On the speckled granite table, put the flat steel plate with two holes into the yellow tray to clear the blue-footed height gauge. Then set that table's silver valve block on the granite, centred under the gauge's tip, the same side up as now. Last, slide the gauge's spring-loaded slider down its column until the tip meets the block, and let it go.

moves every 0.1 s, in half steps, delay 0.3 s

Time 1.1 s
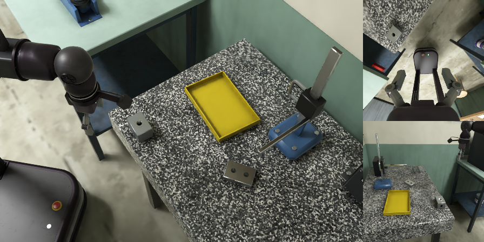C558 R447680371500600500482500402070e423632374

hold
R509500500500500496500
R524500501497500487500
R541498502495502478500
R556494503494504471500
R570490503494504466500
R579486503493504465500
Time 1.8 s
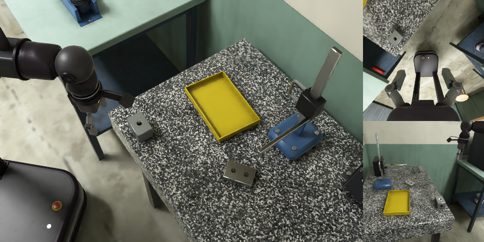C558 R451680372506600498482500402070e423632375

R586484502493506470500
R596484505493508474500
R600488505495508482500
R601494503498508490500
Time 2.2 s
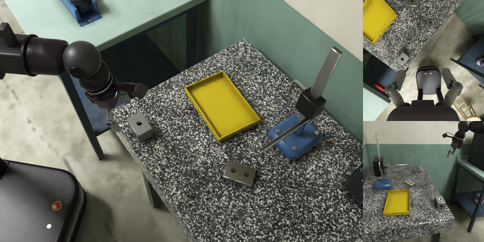C558 R467678372530595493478500402070e426632377

R601498503499508497500
R600500505500508500500
R600498505499508497500
R600496505498508495500
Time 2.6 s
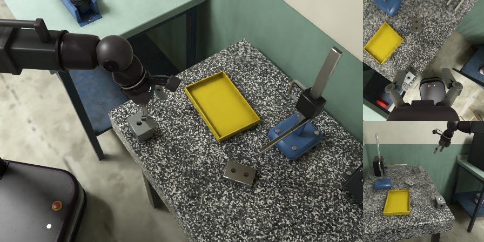C558 R489676373540591488472500404070e442632380

R589494504498506495500
R576494504499504493500
R556494503497504492500
R539496502
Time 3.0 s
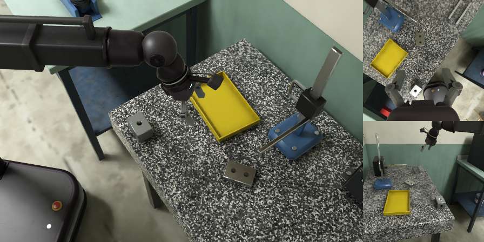C558 R511676375541590485466500406070e464632382

R521496502499500497500
R509498500499500497500
hold
hold
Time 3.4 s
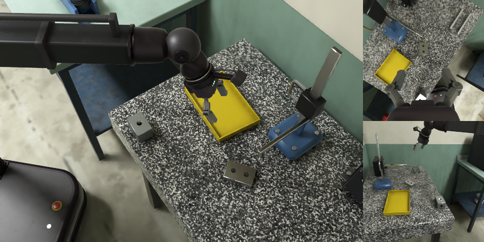C558 R523675376544588483464500407070e476632383

hold
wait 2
R500504500
R500512500e500512500
R500520500e500520500
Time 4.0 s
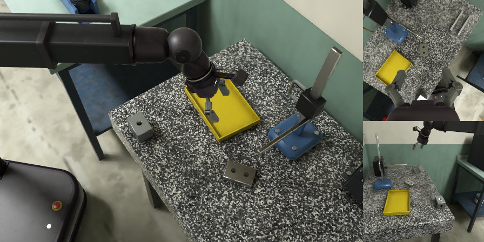C558 R523675376545588483464500407070e476632384

R500528500e500528500
R500536500e500536500
R500542500e501540498
R500548500e504542497
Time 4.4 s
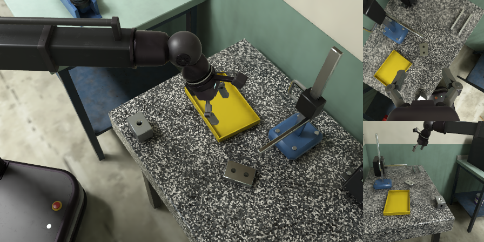C558 R523678376545588483464500407070e476634384

R500554500e506542496
R500556500e506542496
R500552500e503542499
R500554500e501542498
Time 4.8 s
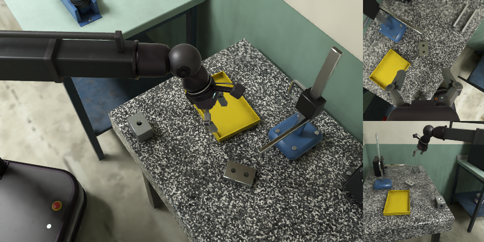C558 R523687376544588483464500407070e476643384

R500552500e501542498
R500554500e503542499
R500554500e501542498
R500554500e503542499
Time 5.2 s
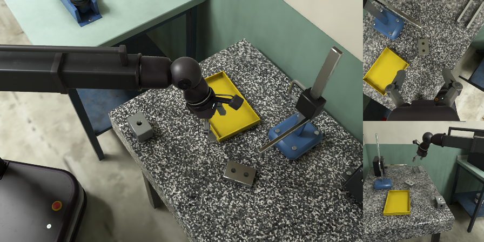C558 R523698376543589483464500407070e477653383

R500554500e501542498
R500554500e501544498
R500554500e501542498
R500552500e500542500
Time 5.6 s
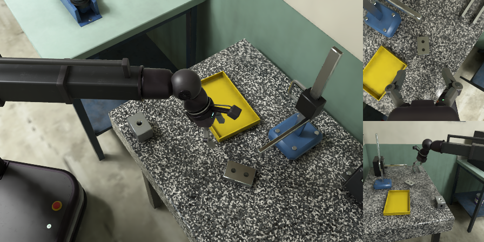C558 R523708376543589483464500407070e477663383

R500552500e500542500
R500552500e500544500
R500554500e503542499
R500554500e501542498
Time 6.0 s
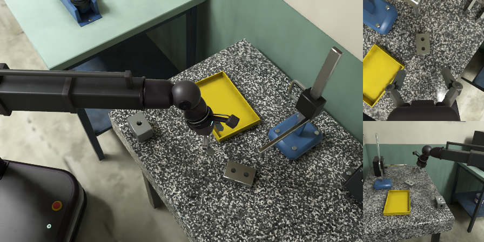C558 R523718375543589483464500407070e477673383

R500552500e501542498
R500552500e501542498
R500552500e501542498
R500552500e501542498
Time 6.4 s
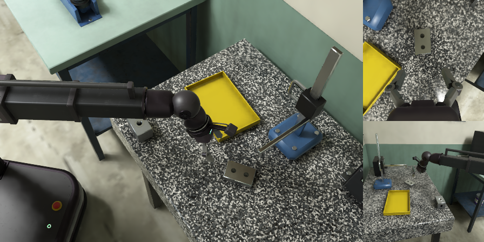C558 R523728375543589483464500407070e477683383

R500552500e501542498
R500554500e503542499
R500554500e503542499
R500550500e500542500
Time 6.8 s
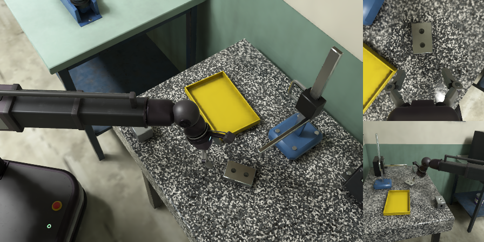C558 R523738375543588483464500407070e477693383

R500544500e497542501
R500536500e496540500
R500524500e497526501
R500512500e500514500
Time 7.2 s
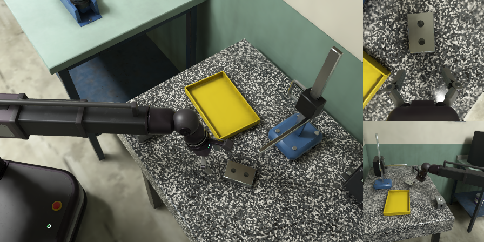C558 R523747375544588483464500407070e477703383

R500504500
hold
hold
R516504495501500503500
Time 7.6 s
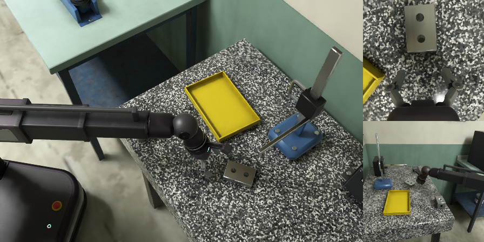C558 R523752376545588483464500407070e476709384

R535506488502500505500
R554508482503500508500
R560506478505498509500
R557506479505498509500
R546506483503500508500
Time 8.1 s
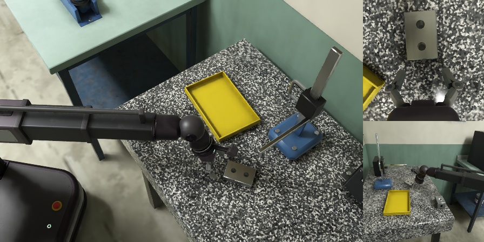C558 R528753374542589483464500407070e481710382

R533504487502500505500
R522502491503500504500
R514500494501500503500
R509500495
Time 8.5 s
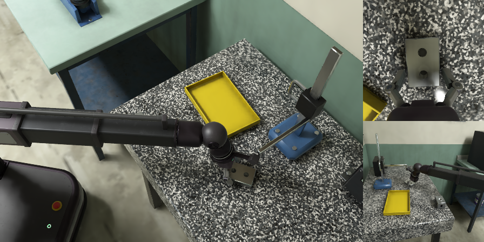C558 R540754370537592486465500406070e496710377

hold
R501500498500500500460
R500500500500500500460
R502500501500500500460
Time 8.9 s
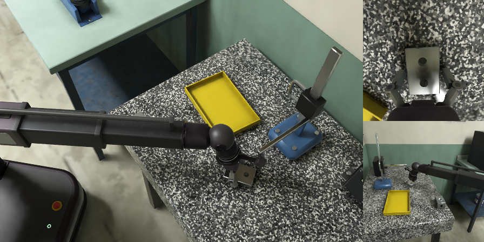C558 R543755368535593487465500406070e500709375

R502500501500500500460
R500500500500500500490
R500500500500500500490
R500500500500500500490
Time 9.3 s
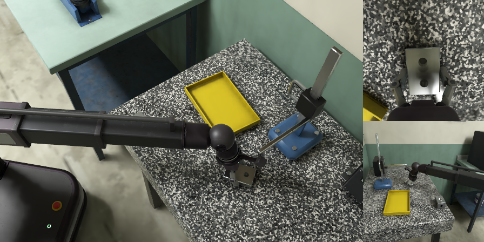C558 R543755369535593487465500406060e501709375

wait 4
R500496500
R500482500e500482500
R500464500e500466500
R498454499e500458500
R497454501e497462501
R497468501e499474502
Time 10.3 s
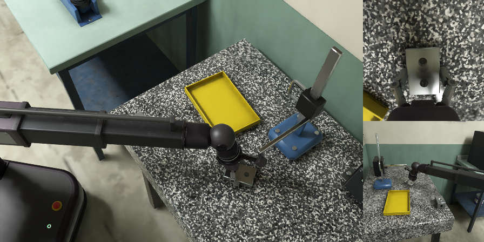C558 R543754369535593487465500406060e501708375

Re500492500
hold
hold
hold
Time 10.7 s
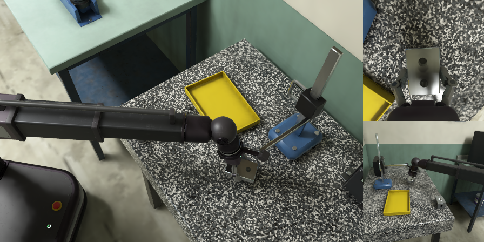C558 R543745369535593487465500406060e501699375

R495498524
R491498554500498500500
R486498582500494500500
R483498598500492500500
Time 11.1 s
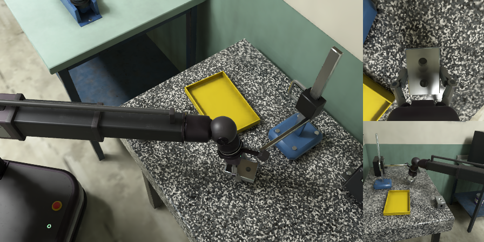C558 R543745368535593487465500406060e501699375

R482498605500490500500
R483498607500490500500
R484498606501490498500
R484498606501488498500
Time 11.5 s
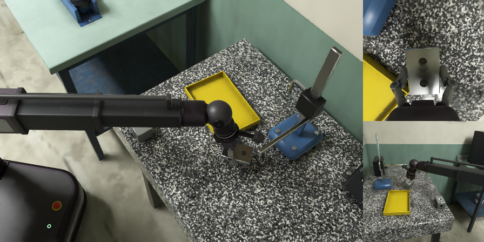C558 R541745382535593488468500405060e498699389

R484498606500488500500
R483498603500490500500
R484498590500492500500
R487498572
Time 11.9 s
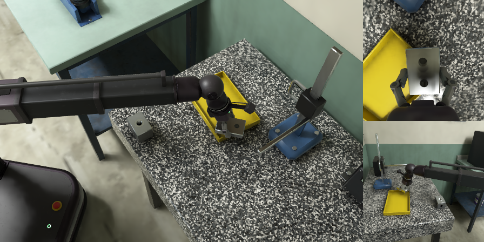C558 R537745408536593491476500403060e494699409

R490498551500496500500
R494498535
R496498518
hold
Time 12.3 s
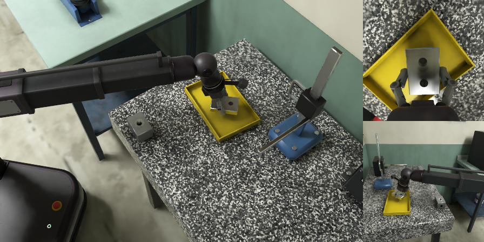C558 R534745428537593493482500402060e491699426

hold
hold
hold
hold
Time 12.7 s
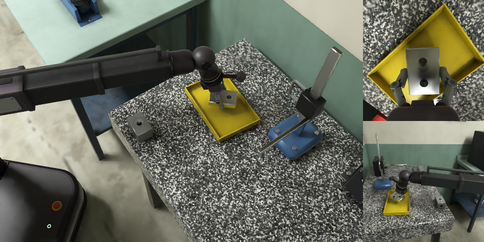C558 R533745433537593493483499401060e491699430

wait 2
R498504499e496508498
R498516499e496522498
R497530501e498532499
R497538501e498540499
R498536499e496540498
